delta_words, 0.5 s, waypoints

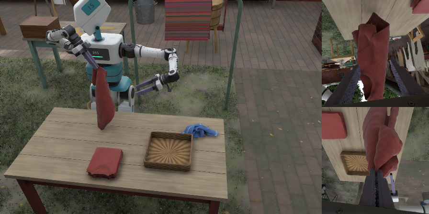R -431 820 1522, 50 85 -14, 28 0 96, 3. L -181 1000 1516, -93 36 -6, 7 0 -100, 70. Base. Camera 2106, -2 60 80, 100 3 0

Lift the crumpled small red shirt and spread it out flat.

R left 5 down 4 away 8 tipaway 8 cw 16 tipright 1 open 2 L left 1 up 9 away 1 tipaway 0 B500500500
